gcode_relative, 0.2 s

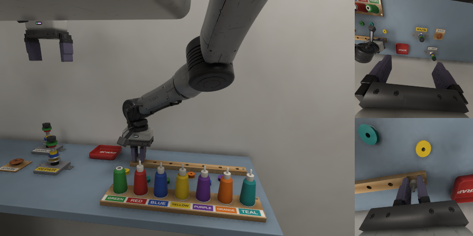R 505 81 34, 1 -1 -100, -8 100 -1, 17. L 405 302 368, 0 0 -100, 0 100 0, 94. Base. Camera -161 -188 378, 94 19 -27, 20 -98 2

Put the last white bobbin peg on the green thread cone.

T1 G91 G1 X0.1 Y-0.1 Z0.0 A0.4 B0.3 C0.0 S10.9
